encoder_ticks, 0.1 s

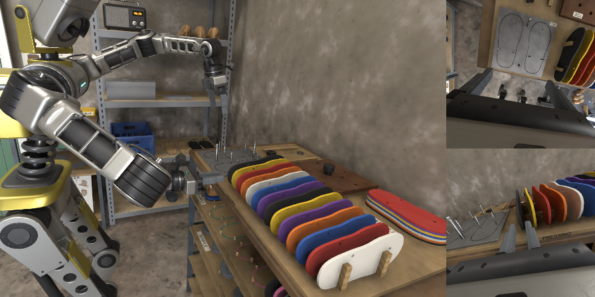R joints 61 38 -112 110 -42 -83 -64, 501 -127 51, 100 6 -2, 6 -100 0, 20. L joints 116 15 -109 72 -72 81 -123, 550 68 241, 21 1 -98, 7 -100 0, 110. Torso joints 429. Base. Camera 249 -863 439, 31 88 -35, 95 -31 7
2738,2481,770,3296,1573,1108,1324,20,3373,2217,806,2862,1228,2970,644,110,429,0,0,2048

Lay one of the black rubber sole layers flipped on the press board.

2752,2463,787,3239,1595,1155,1338,20,3373,2218,806,2862,1228,2970,644,110,429,0,0,2048
